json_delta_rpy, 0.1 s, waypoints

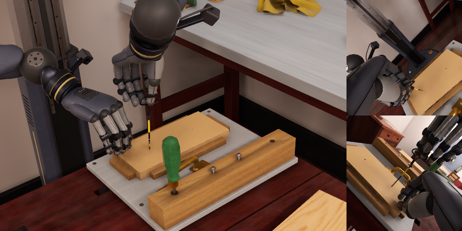R 432 -92 37, 36 14 -92, 87 32 39, 0, tips 15 40 124, 21 56 125, 4 56 125, -12 57 121, -28 58 110. L 473 -45 139, 0 0 -100, 98 -21 0, 0, tips 15 -43 123, 21 -52 125, 4 -52 124, -12 -48 122, -28 -50 109. Base. Camera 1218 -511 617, -71 49 -51, 60 80 -6

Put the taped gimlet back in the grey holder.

{"right": {"position": {"x": -0.3, "y": -1.0, "z": -7.6}, "rotation": {"roll": 0.1, "pitch": -0.1, "yaw": 0.0}, "grip": 0.14, "thumb": {"thumb_x": -0.7, "thumb_y": -14.0, "thumb_z": 3.0}}, "left": {"position": {"x": 1.2, "y": -0.3, "z": -0.6}, "rotation": {"roll": 0.2, "pitch": -0.2, "yaw": 5.8}, "thumb": {"thumb_x": 1.1, "thumb_y": -10.1, "thumb_z": -3.8}, "index": {"index_x": -1.1, "index_y": 5.8, "index_z": -1.9}, "middle": {"middle_x": 0.2, "middle_y": 1.3, "middle_z": -0.6}, "ring": {"ring_x": 0.0, "ring_y": 0.1, "ring_z": 0.0}, "little": {"little_x": 0.2, "little_y": -0.9, "little_z": 0.0}}}
